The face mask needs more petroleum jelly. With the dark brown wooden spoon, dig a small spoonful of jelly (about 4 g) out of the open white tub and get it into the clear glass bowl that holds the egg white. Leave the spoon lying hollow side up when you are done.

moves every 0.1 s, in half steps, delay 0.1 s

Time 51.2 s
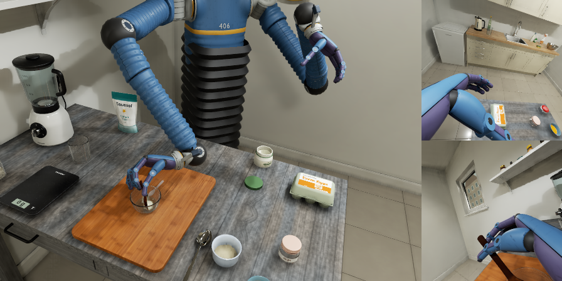C534 R454663426465530411411461522007t515522645i521544635m504543630r490567638e424576523 L600593509474560425404473512116t515527639i523389642m506389642r489388637e638648616

hold
R499496503
R499494503
hold
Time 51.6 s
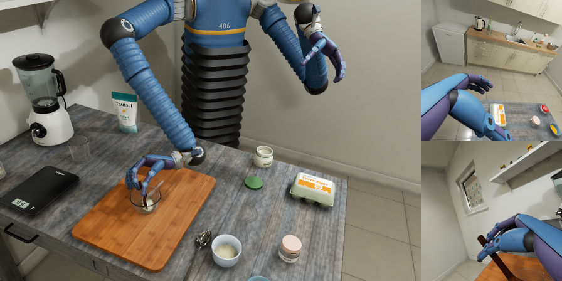C534 R454663426466530411410461522007t515522645i521544635m504543630r490567638e423575523 L600593509474560425404473512116t515527639i523389642m506389642r489388637e638648616

R499494503
R497496504
R496496502
hold
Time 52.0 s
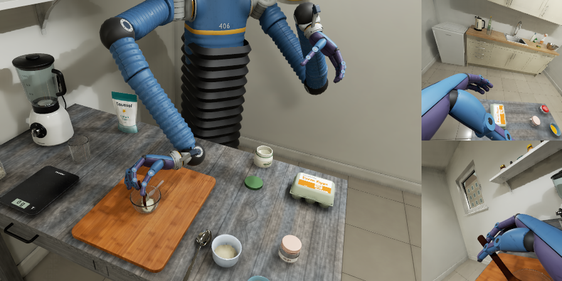C534 R453663426466530411410461522007t515522645i521544635m504543630r490567638e423575523 L600593509474560425404473512116t515527639i523389642m506389642r489388637e638648616

hold
hold
hold
hold
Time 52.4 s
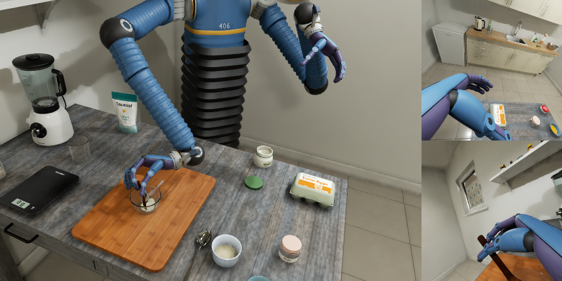C534 R453663426465530411410461522007t515522645i521544635m504543630r490567638e423575523 L600593509474560425404473512116t515527639i523389642m506389642r489388637e638648616

R504494503
hold
R504494505
R504496505
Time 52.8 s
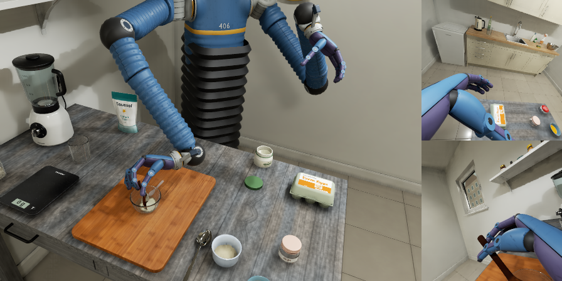C534 R453663426465530411410461522007t515522645i521544635m504543630r490567638e423575523 L600593509474560425404473512116t515527639i523389642m506389642r489388637e638648616

hold
R504496503
hold
R504494503
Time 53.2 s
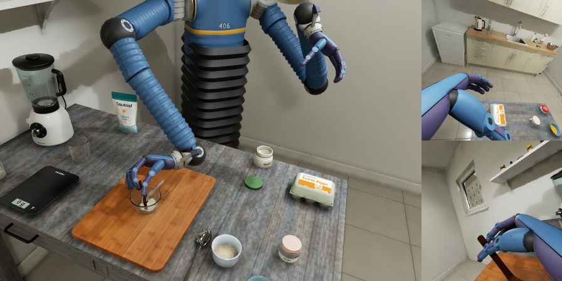C534 R454663426466530411410461522007t515522645i521544635m504543630r490567638e423576523 L600593509474560425404473512116t515527639i523389642m506389642r489388637e638648616

hold
R502492504
R499490503
R496488502499500498500
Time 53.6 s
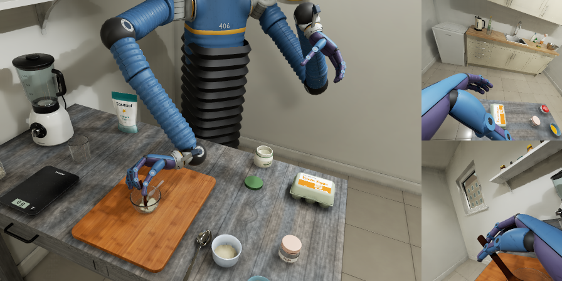C534 R454663426466530411410461522007t515522645i521544635m504543630r490567638e423575523 L600593509474560425404473512116t515527639i523389642m506389642r489388637e638648616

R496488502
R497488504501500497500
R497488504
R496488502
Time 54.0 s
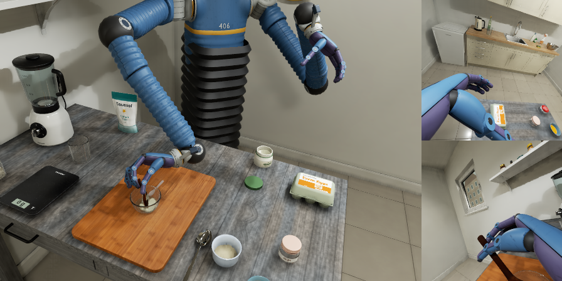C534 R453661426466531411410463521007t515522645i521544635m504543630r490567638e421574523 L600593509474560425404473512116t515527639i523389642m506389642r489388637e638648616

R496488502499500498500
R496488502
R496486502501500497500
R492478502502500495500
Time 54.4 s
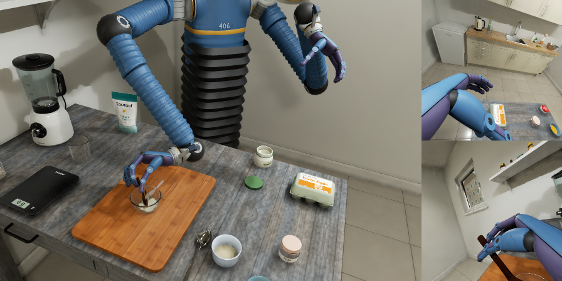C534 R452660426466531411409464521007t515522645i521544635m504543630r490567638e420573523 L600593509474560425404473512116t515527639i523389642m506389642r489388637e638648616

R487470500502500490500
R481462498501500484500
R478458500502500481500
R479458499503500483500
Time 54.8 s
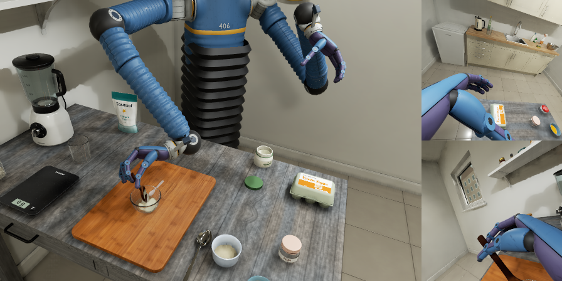C534 R449653425470536412406473521007t515522645i521544635m504543630r490567638e411568526 L600593509474560425404473512116t515527639i523389642m506389642r489388637e638648616

R482466500504500485500
R491478500
hold
hold
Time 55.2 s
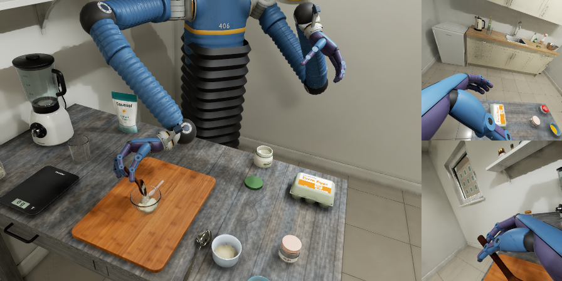C534 R446649425473540412404480521007t515522645i521544635m504543630r490567638e406565528 L600593509474560425404473512116t515527639i523389642m506389642r489388637e638648616

hold
hold
R500494504
R500492504
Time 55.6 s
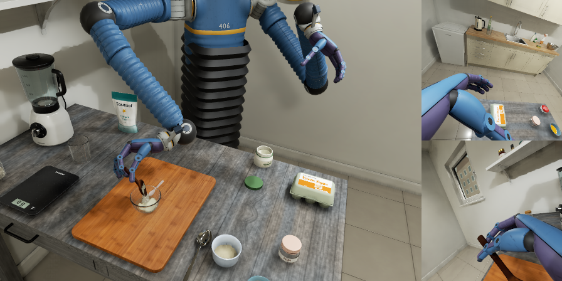C534 R446649425473539412404479521007t515522645i521544635m504543630r490567638e406565528 L600593508474560425404473512116t515527639i523389642m506389642r489388637e638648616

R500492504
hold
hold
R507496501505494502500
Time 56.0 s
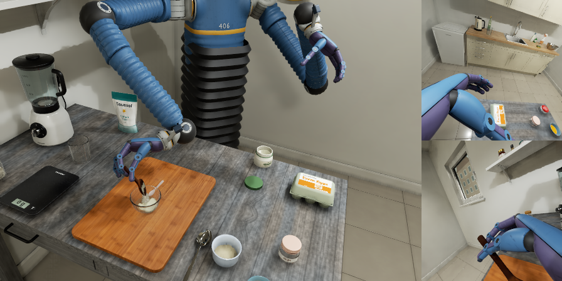C534 R446649425473539412404479521007t515522645i521544635m504543630r490567638e406565529 L600593509474560425404473512116t515527639i523389642m506389642r489388637e638648616

R513496496511488504500
R522496491515482504500
R530498488519476506500
R533502490521472507500
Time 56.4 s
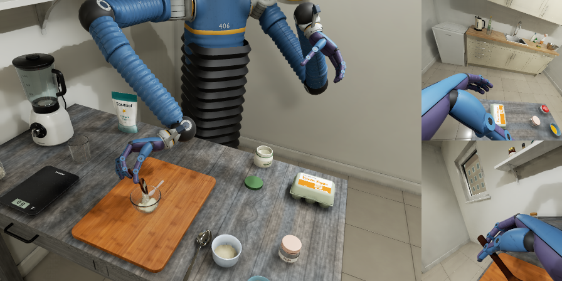C534 R451650423482548414403475506007t515522645i521544635m504543630r490567638e406562529 L600593509474560425404473512116t515527639i523389642m506389642r489388637e638648616

R536504491523472506500e500496500
R539504492523474506500e494512501
R542508495523474506500e496512500
R541512498523472506500
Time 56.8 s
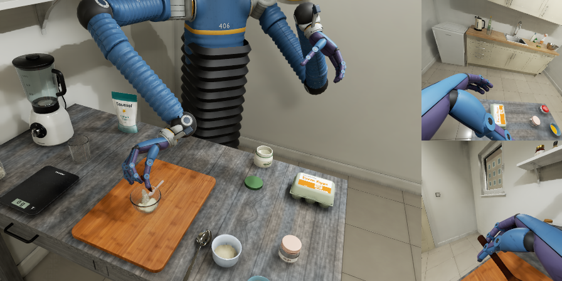C534 R459653421494560420406471485007t515522645i521544635m504543630r490567638e404561530 L600593509474560425404473512116t515527639i523389642m506389642r489388637e638648616

R547512500523472506500e504506498
R548514503524472508500e501522497
R548514503521472507500
R547512506521472507500
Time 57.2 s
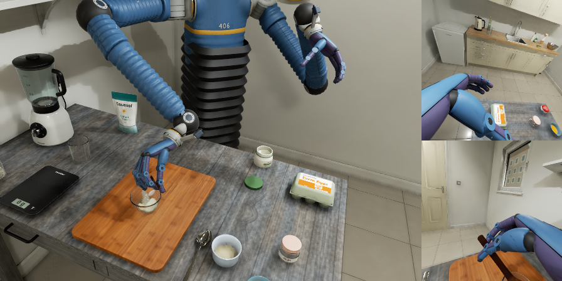C534 R469657421505573432413470461007t515522645i521544635m504543630r490567638e403563530 L600593509474560425404473512116t515527639i523389642m506389642r489388637e638648616

R549516509523472506500
R551518509523474506500e511516495
R550518511523474506500e508528494
R547520515523472506500e511514495
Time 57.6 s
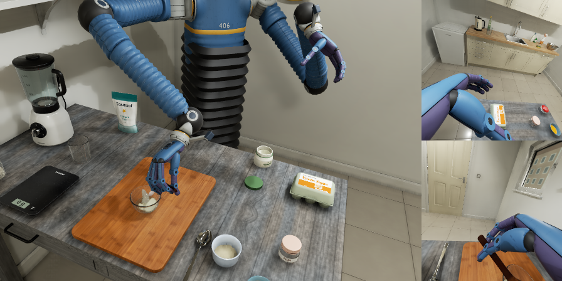C534 R480663423513584447424474440007t515522645i521544635m504543630r490567638e405563529 L600593509474560425404473512116t515527639i523389642m506389642r489388637e638648616

R548514512523472506500
R548522517523474506500
R549518518523474506500e522518489
R548518521523472506500e513526494
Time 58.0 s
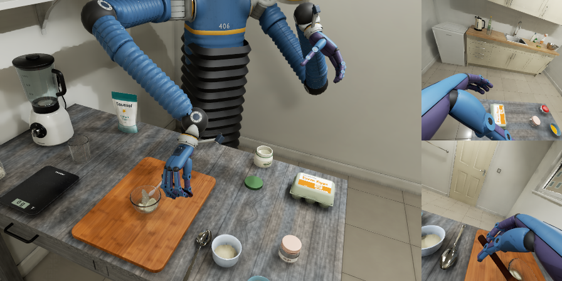C534 R491668427517592466439483422007t515522645i521544635m504543630r490567638e408564528 L600593508474560425404473512116t515527639i523389642m506389642r489388637e638648616

R544522521523472506500
R540526523521474507500
R540516523521474507500
R539520525523474506500
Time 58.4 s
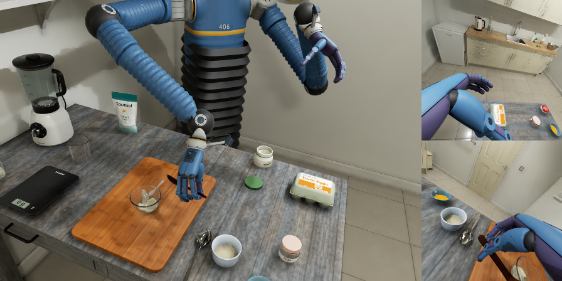C534 R500674432516598486457494410007t515522645i521544635m504543630r490567638e411567527 L600593508474560425404473512116t515527639i523389642m506389642r489388637e638649615

R537524526523474506500
R533524526523472506500
R528526526521474507500
R525534523519478506500
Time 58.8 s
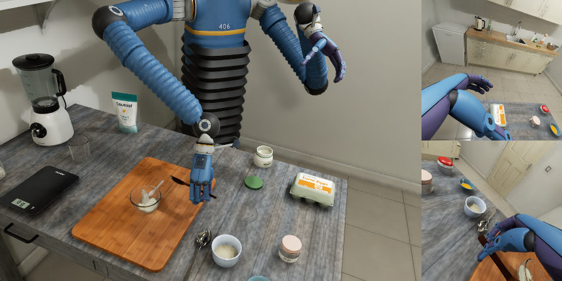C534 R508681439511599508478510403007t515522645i521544635m504543630r490567638e418568524 L600593509474560425404473512116t515527639i523389642m506389642r489388637e638648615

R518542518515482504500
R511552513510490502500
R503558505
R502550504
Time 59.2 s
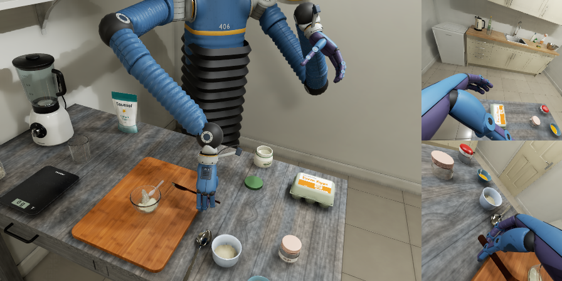C534 R510691442508598517486518403007t515522645i521544635m504543630r490567638e422572523 L600593509474560425404473512116t515527639i523389642m506389642r489388637e638648615

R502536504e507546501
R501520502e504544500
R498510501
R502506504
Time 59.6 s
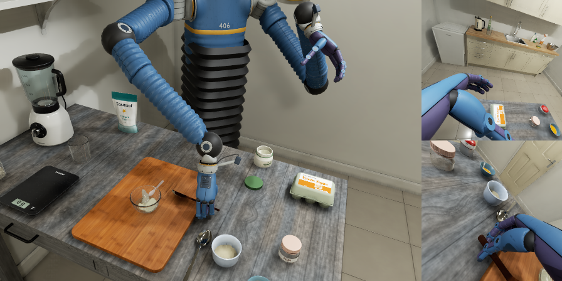C534 R510699441508598517486518403007t515522645i521544635m504543630r490567638e423580523 L600593509474560424404473512116t515527639i523389642m506389642r489388637e638648616

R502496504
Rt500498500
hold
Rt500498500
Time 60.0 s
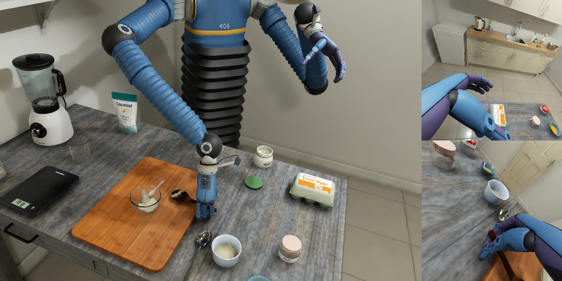C534 R510700442508598516486517403001t515524644i521541633m505539627r490567638e424581523 L600593509474560425404473512116t515527639i523389642m506389642r489388637e638648615

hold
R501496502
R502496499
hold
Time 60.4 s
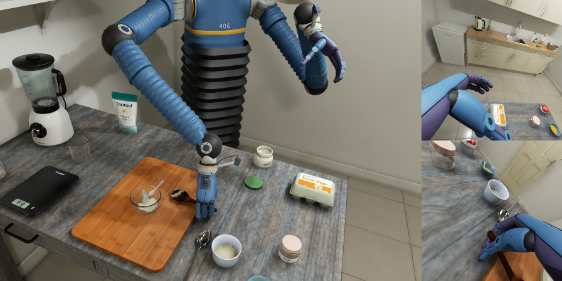C534 R510700442508598516486517403002t514522644i520540633m505538626r490567638e424581523 L600593509474560425404473512116t515527639i523389642m506389642r489388637e638648615

hold
hold
R500496504t500488499i501508504m500507505
Ri500508504
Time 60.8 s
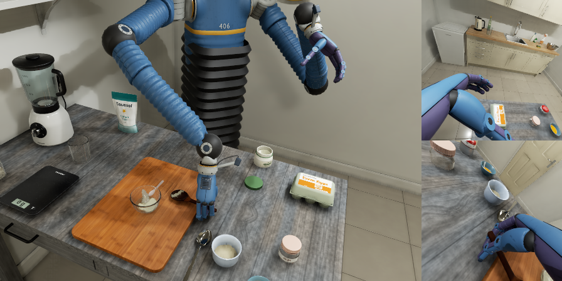C534 R510700441508598516486517403005t514520644i521541633m505540628r490567638e424581523 L600593509474560425404473512116t515527639i523389642m506389642r489388637e638648615

Ri500508504m500507505
Rt500495500i501508504m501508505
Ri501508504m501508505
Ri501508503m501508504
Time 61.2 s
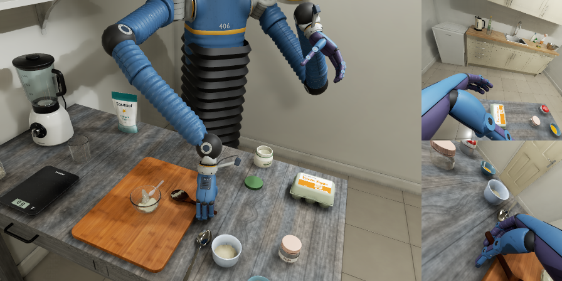C534 R510700442508598516486517403024t515511644i521552639m505549634r490567638e424581523 L600593509474560425404473512116t515527639i523389642m506389642r489388637e638648615

Ri501507502m500508504
Ri501507501m500508504
R501496502i501507501m500508504
Ri501506501m500507503
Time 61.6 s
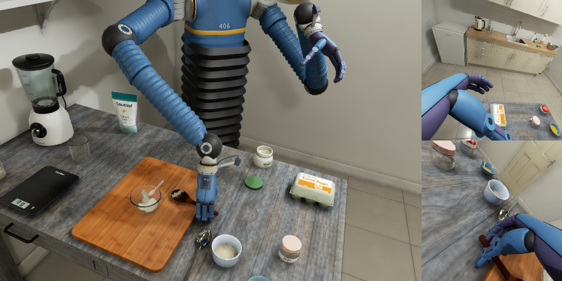C534 R510700441508598516486517403035t515510644i523561641m506560640r490567638e424581523 L600593509474560425404473512116t515527639i523389642m506389642r489388637e638648615

Ri501507502
Ri501508502m500504501
R501496502t500502500i500507501m500507501r500504500
R501490502t500498500i500511500m500511500r500508500
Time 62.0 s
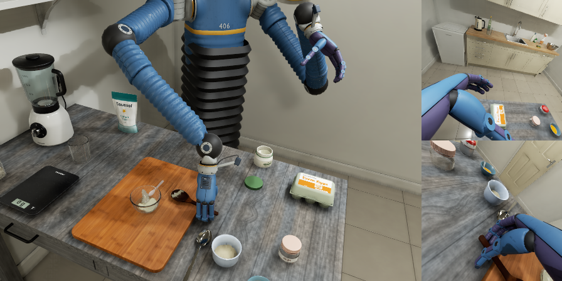C534 R510699441508598516486517403041t515510644i523567642m506567642r490568638e424581523 L600593509474560425404473512116t515527639i523389642m506389642r489388637e638648615

R501480502t500494499i500515499m501515499r500510500
R500456504t500491498i500513499m500513499r500511500
R501434506498500501500t500491498i500508500m500508500r500509500
R499424512492502502500t500494499i500502500m500502500
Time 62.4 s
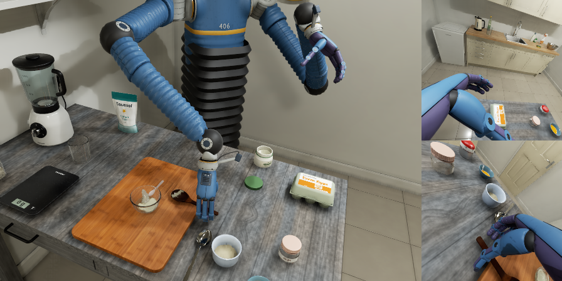C534 R510693441508598516486517403063t515505643i523582642m506582641r490580638e422578523 L600593508474560425404473512116t515527639i523389642m506389642r489388637e638648615

R497424521485506501500
R496436533478508500500m500499501
R495448540471510501500e469476510
R497454544468512502500e479478508
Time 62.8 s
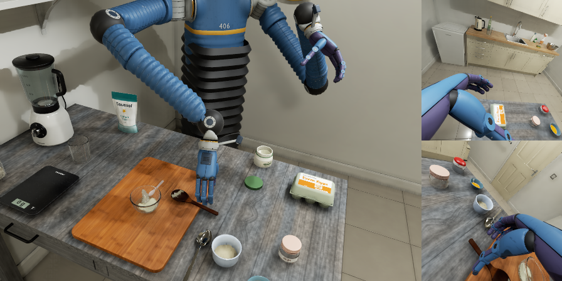C534 R509678447508600499480501402068t514500643i523583642m506583642r490584638e413569526 L600593509474560425404473512116t515527639i523389642m506389642r489388637e638648616

R497456544467512501500
R497456544467512501500
R494458543470512501500
R497466535476508501500
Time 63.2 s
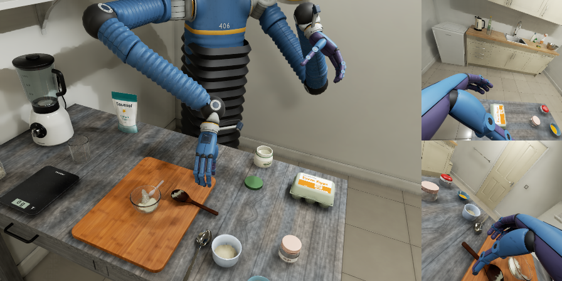C534 R508670453507597477472480406068t514500643i523583642m506583643r490584638e408566527 L600593509474560425404473512116t515527639i523389642m506389642r489388637e638648616

R499476525482506500500
R500486513
hold
hold
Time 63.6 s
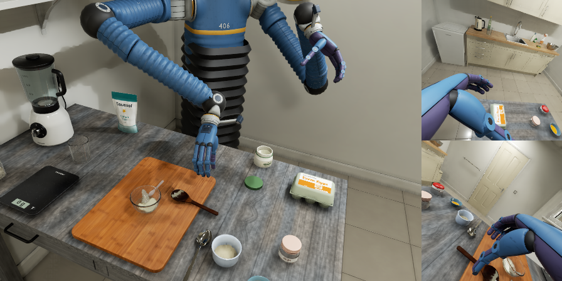C534 R507666457506594466469470410068t514500643i523583642m506583643r490584638e406566528 L600593509474560425404473512116t515527639i523389642m506389642r489388637e638648616

hold
R502496504498500501500
hold
hold
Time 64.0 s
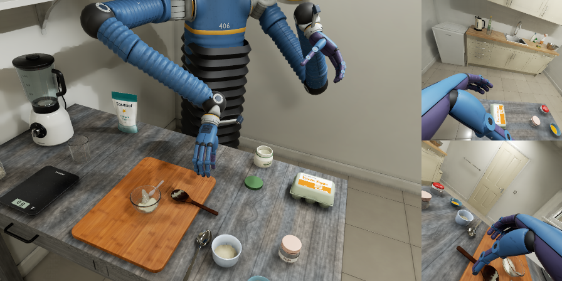C534 R508666457506594466469469410068t514500643i523583642m506583643r490584638e406566528 L600593509474560425404473512116t515527639i523389642m506389642r489388637e638648616

hold
hold
hold
hold
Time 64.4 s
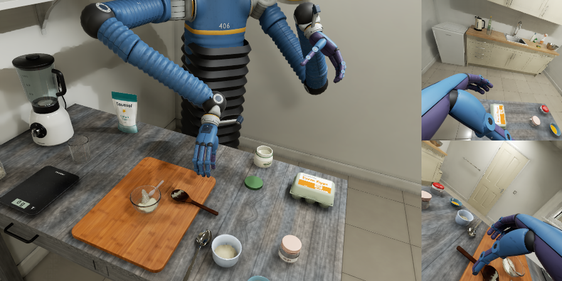C534 R508666457506594466469469410068t514500643i523583642m506583643r490584638e407566528 L600593509474560425404473512116t515527639i523389642m506389642r489388637e638648616

hold
hold
hold
hold
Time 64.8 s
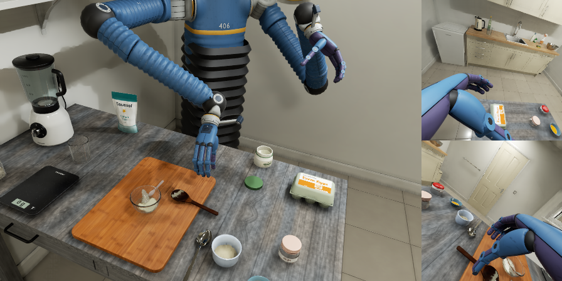C534 R508666457506594466469469410068t514500643i523583642m506583643r490584638e407566528 L600593509474560425404473512116t515527639i523389642m506389642r489388637e638648616

done
